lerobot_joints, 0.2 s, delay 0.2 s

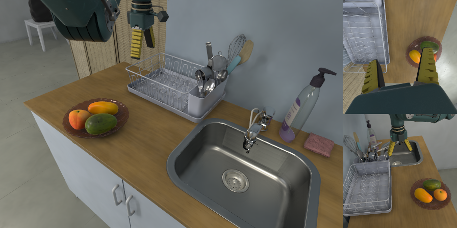R joints -110 -55 89 74 -1 -107 108, -35 283 1128, 1 1 -100, 3 -100 -1, 92. Torso joints 548. Camera 287 -321 1390, -25 75 -62, 93 36 6
{"j1.pos": -109.8, "j2.pos": -54.6, "j3.pos": 88.7, "j4.pos": 73.6, "j5.pos": -0.7, "j6.pos": -107.4, "j7.pos": 107.9, "grip.pos": 100, "t1.pos": 547.5}

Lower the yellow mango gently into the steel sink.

{"j1.pos": -128.3, "j2.pos": -61.0, "j3.pos": 81.8, "j4.pos": 78.1, "j5.pos": -2.0, "j6.pos": -96.3, "j7.pos": 117.0, "grip.pos": 78, "t1.pos": 547.5}
